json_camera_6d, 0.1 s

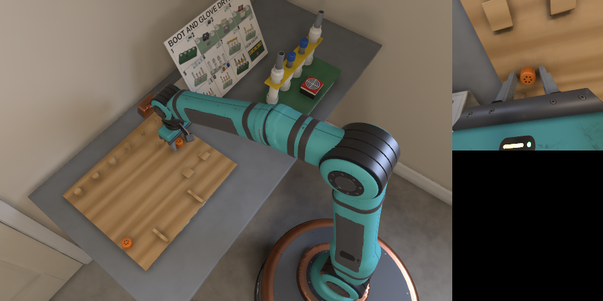R -165 -28 1129, 0 50 87, -61 68 -40, 47. Base. Camera 989, 0 -50 -87
{"arm": {"position": [-0.165, -0.028, 1.129], "rotation": [0.791, 0.532, -0.302, -0.612, 0.684, -0.397], "gripper": 0.047}, "base": [0.000, 0.000, 0.000]}

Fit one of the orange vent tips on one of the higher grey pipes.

{"arm": {"position": [-0.165, -0.029, 1.128], "rotation": [0.791, 0.532, -0.302, -0.611, 0.684, -0.398], "gripper": 0.021}, "base": [0.000, 0.000, 0.000]}
